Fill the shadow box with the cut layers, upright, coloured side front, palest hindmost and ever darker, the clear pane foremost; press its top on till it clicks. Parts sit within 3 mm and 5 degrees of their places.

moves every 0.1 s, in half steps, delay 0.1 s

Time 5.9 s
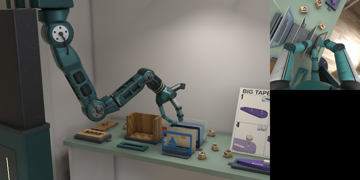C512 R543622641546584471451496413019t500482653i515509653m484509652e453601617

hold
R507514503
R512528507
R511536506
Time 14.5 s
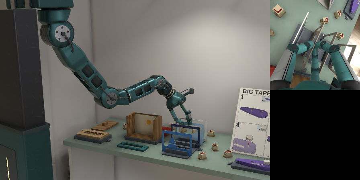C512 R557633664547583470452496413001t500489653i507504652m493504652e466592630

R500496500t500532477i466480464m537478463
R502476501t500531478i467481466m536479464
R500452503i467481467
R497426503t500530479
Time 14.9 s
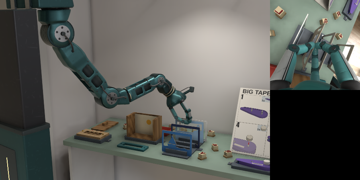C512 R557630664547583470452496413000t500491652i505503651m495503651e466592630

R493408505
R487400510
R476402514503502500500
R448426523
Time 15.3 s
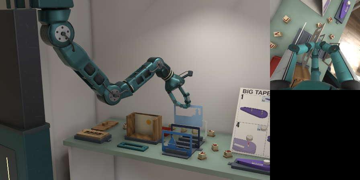C512 R554607666548583471452498413000t500491652i505503651m495503651e469588634

R425450532
R409480537500500500500
R402498539
R402506539
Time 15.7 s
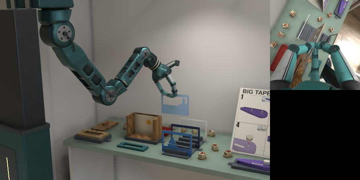C512 R538601673548583472452499412000t500491652i505503651m495503651e463590637

R402508539500502500500
R402508539
R406506537501500498500
R421506531
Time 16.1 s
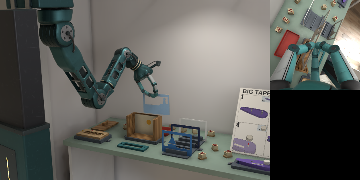C512 R514602682549583473452500413000t500491652i505503651m495503651e448596640

R441504522
R469502513
hold
hold
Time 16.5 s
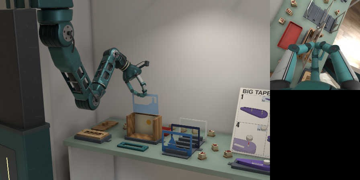C512 R506603685549583473451500413000t500491652i505503651m495503651e444597640

hold
R500502500500500503500
R498506499502498504500
R500512500
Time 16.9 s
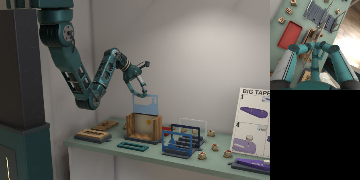C512 R506604685548584474452500412000t500491652i505503651m495503651e444597640

R501518498502500501500
R501530498
R500540500
R500552500
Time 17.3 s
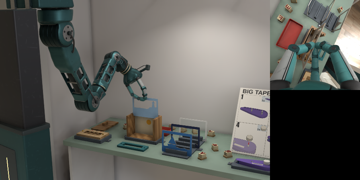C512 R506609685547584474452500412000t500491652i505503651m495503651e443598638

R500562500t500523485i474485477m529484475
R500560500t500508496i490494494m511494494
R498554499t500499500i501500500m499500500
R498542499t500499500
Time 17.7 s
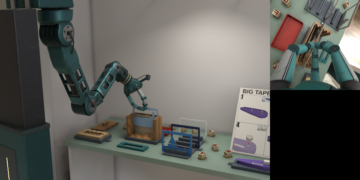C512 R506623685547584474452500412000t500489652i507504652m494503652e440601632

R500528500t500499499i501501499m499501499
R500514500t500499499i501501499m499501499
R500504500t500495500i505503500m494503500
Rt500493500i506504501m492505501
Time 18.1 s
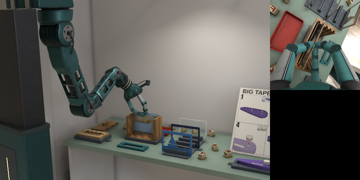C512 R506627685547584474452500412006t500486652i509505651m492505651e439602631

R500500500i506504501m492505501
Rt500498500m495503500
Rm498501500
R501496498t500501501
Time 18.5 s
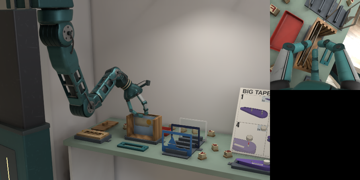C512 R506627685547584474452500412019t500481652i515509652m484509652e439602631

R506480489
R514462476
R531462453
R544476430499500502500
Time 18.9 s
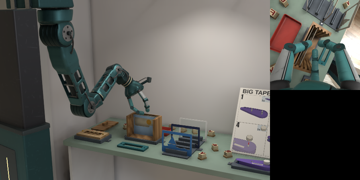C512 R509620680548584474452500412019t500482653i515509652m484509652e441602630

R551492418
R552504416499500502500
R552510413
R552508416497502500500
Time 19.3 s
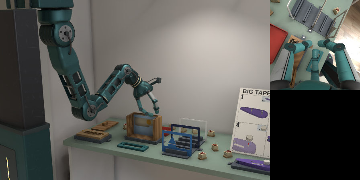C512 R521620661546585474452499412019t500482653i515509652m484509652e443603622

R554508415
R552510416499500502500
R551510415499500502500
R549508417
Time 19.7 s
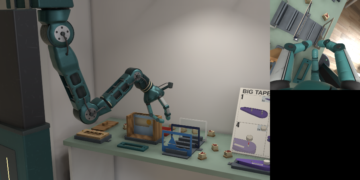C512 R532623642545585472452497413019t500482653i515509652m484509652e446604615

R543506431
R531504453499500502500
R514502476
hold
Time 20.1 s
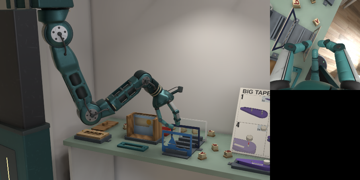C512 R539624632545585472452497413019t500482653i515509652m484509652e449603613

hold
R500500500
R500504500
R500520500
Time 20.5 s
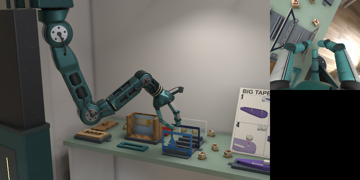C512 R539624631545585472452496413019t500482653i515509652m484509652e449603612

R500538500t500503499i498499500m502499500
R500544500498502499500t500506499i497498500m504498500
R500538500t500505500
R498522499500500500500t500504500i496498500m504498500
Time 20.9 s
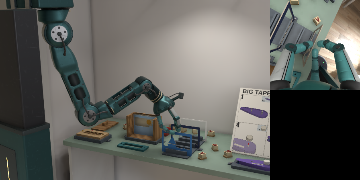C512 R539632631545585471451496413012t500487652i513507652m487508652e446604611

Rt500504500i496498500m504498500
R500500500t500505500m504498500
Rt500502500i496498500m504497500
Rt500505497i493496496m507496496
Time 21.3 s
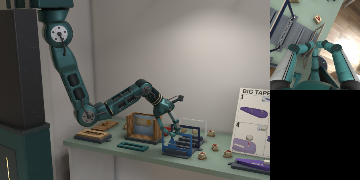C512 R539633631544585471451496413006t500490653i510506653m490506653e445604611

Rt500517490i479488485m521488485
Rt500528481i469482472m531482472
Rt500531477i468481469m532481469
R500496500i469482471m531482470
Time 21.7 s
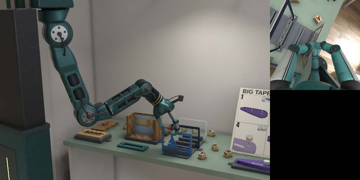C512 R539633631544585471451496413000t500491652i506503650m494503650e445605611

R500478500m530482471
R500456503t500530478
R501432506
R498414509
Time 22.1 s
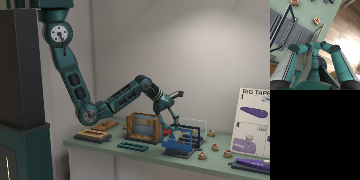C512 R539624632545585471451496413000t500491652i506503650m495503650e449604612

R494406513501500498500i470481472m530482472
R489406520i470481472m530481472
R475422537i470481472m529481472
R461442558502500501500i468482469m529481472
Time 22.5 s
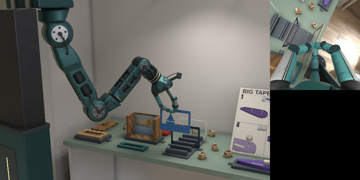C512 R536605637546585472451497413000t500491652i506503650m495503650e456600618

R451470573m529481472
R446492580m529481472
R442502582501500498500m529481472
R442504582m529481472
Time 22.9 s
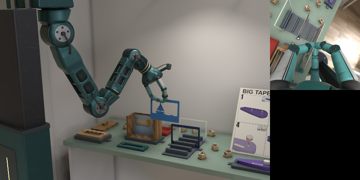C512 R524601654546585473451499413000t500491652i506503650m495503650e453599626

R443506580m529481472
R445506581t500530477m529481472
R443506583m528481472
R446504580503500500500m528480472
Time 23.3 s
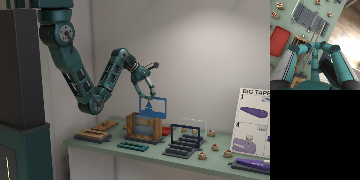C512 R512602671546585473451499413000t500491651i506503650m495503650e447599634

R454502566m528480473
R467502548m528480473
R483502525m528480473
Rt501531477m528480473
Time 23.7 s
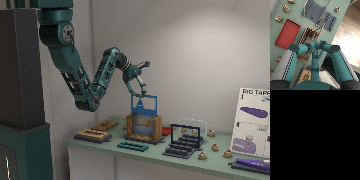C512 R504603682546585474451500413000t500491651i506503650m495503650e444597639

Rt501531477m528480473
Rt501531477m527480473
Rt501531477m527480473
R498504499500502497500t501531477m527480474
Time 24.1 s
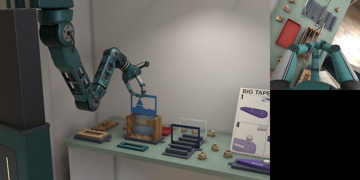C512 R504603682546585474451500413000t500491651i506503650m495503650e444597639

R498508499499502494500t501531477i469481469m527480474
R500514500t501531477i469481469m527480474
R500518500t501531477i469481469m527480474
R500528500t501531477i469481469m527480475
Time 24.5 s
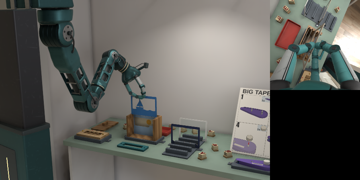C512 R504606682548584473450501413000t500491651i506503650m495503650e442599637

R500538500501500498500t501531477i469480469m526480475
R500552500t501531477i469480468m526480475
R498562499t501524484i475484478m521485482
R498562499500500500500t500509495i491494494m508494495
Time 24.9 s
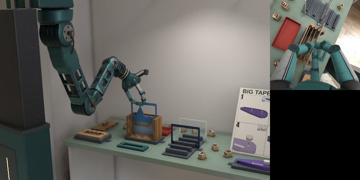C512 R504617682548583474450501413000t500491651i506503650m494503650e439601632

R500556500t500499500i501500500m499500500
R501544498t500499500
R501530498t500499500i501501500m499501500
R500514500t500499499i502501499m498501499
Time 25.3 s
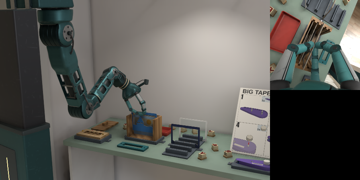C512 R504626682549583474450501413003t500488652i507504651m493504651e438603628

Rt500496499i505503500m495503500
Rt500494500i506504501m492504501
Ri506504502
hold
